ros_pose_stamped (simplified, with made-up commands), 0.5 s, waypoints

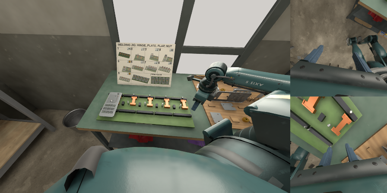R 285 -423 82, 1 -1 -100, 43 -90 1, 42. L 309 331 210, 0 0 -100, -35 -94 0, 94. Base. Head -25 46. Camera 102 -34 491, 63 -30 -72, -43 -90 0
right_pose: {position: {x: 0.2851, y: -0.4228, z: 0.0819}, orientation: {x: 0.976, y: 0.219, z: 0.004, w: 0.006}}
right_gripper: {position: 0.0423}
left_pose: {position: {x: 0.3093, y: 0.3311, z: 0.2098}, orientation: {x: -0.985, y: 0.175, z: 0.002, w: 0.000}}
left_gripper: {position: 0.0943}
base: {forward: 0.0000, left: 0.0000, turn_left: 0.000}
head: {pan: -0.439, tilt: 0.799}

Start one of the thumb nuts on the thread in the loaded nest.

right_pose: {position: {x: 0.1731, y: -0.5766, z: 0.0780}, orientation: {x: 0.915, y: 0.403, z: -0.002, w: 0.005}}
left_pose: {position: {x: 0.3093, y: 0.3311, z: 0.2100}, orientation: {x: -0.985, y: 0.175, z: 0.002, w: 0.001}}
base: {forward: -0.0001, left: -0.0001, turn_left: 0.000}
